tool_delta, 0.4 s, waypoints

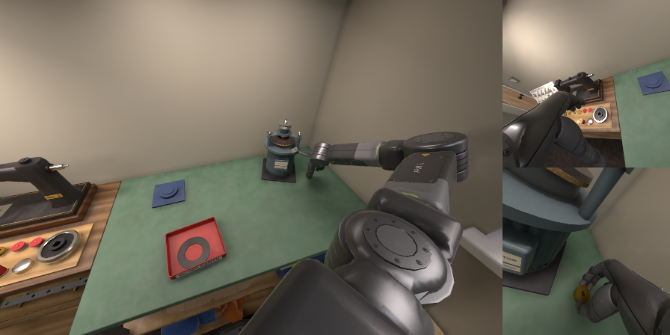R 291 581 626, 0 100 0, 39 0 92, 25, tips 15 24 124, 24 64 126, 7 63 125, -9 40 59, -21 40 54. L -478 228 196, 0 100 0, 69 0 -72, 96, tips 15 12 123, 21 -106 124, 4 -106 125, -13 -107 122, -28 -104 102. Base. Head -44 40. Camera 646, 0 65 76, 100 -1 0

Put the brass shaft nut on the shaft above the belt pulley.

R509518402500500491485t502514496i499493498m500493498r499500499l500502497 L500499500500500500500 B500500500
